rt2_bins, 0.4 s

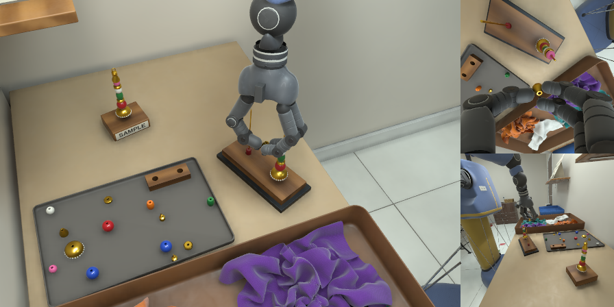R 662 -246 176, 4 26 -96, -85 52 10, 7, tips 0 -17 159, 15 16 161, -15 10 159. Base. Camera 807 324 820, -9 -66 -75, -99 13 1

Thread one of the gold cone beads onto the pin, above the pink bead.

0 93 108 142 127 128 150 248 128 128 128 128 128 128 128 128 128 128 128 128
